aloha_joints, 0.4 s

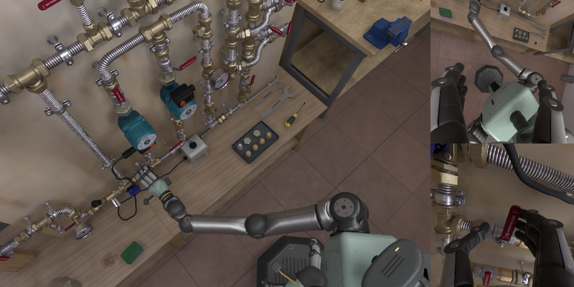R joints 53 -9 11 40 45 8 -32, 868 -398 926, 70 -71 -1, 26 25 93, 45, tips 0 -32 145, 23 31 146, 0 30 146, -23 31 146. L joints 170 12 -135 70 83 90 -1, 332 -26 1416, 8 -43 -90, -60 -74 30, 126, tips 0 76 145, 23 -74 147, 0 -74 147, -23 -74 147. Torso joints 628. Camera 512 16 2203, 4 -40 -91, -100 -8 -1
[2.964, 0.206, -2.348, 1.227, 1.457, 1.571, -0.020, 1.00, 0.000, 0.076, 0.145, 0.023, -0.074, 0.147, 0.000, -0.074, 0.147, -0.023, -0.074, 0.147, 0.928, -0.157, 0.184, 0.690, 0.789, 0.147, -0.558, 0.35, 0.000, -0.032, 0.145, 0.023, 0.031, 0.146, 0.000, 0.030, 0.146, -0.023, 0.031, 0.146, 0.628]

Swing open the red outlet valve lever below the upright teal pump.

[2.956, 0.204, -2.345, 1.221, 1.453, 1.575, -0.024, 1.00, 0.000, 0.076, 0.145, 0.023, -0.074, 0.147, 0.000, -0.074, 0.147, -0.023, -0.074, 0.147, 0.901, -0.119, 0.127, 0.621, 0.801, 0.155, -0.657, 0.28, 0.000, -0.032, 0.144, 0.023, 0.028, 0.146, 0.000, 0.031, 0.146, -0.023, 0.031, 0.146, 0.628]
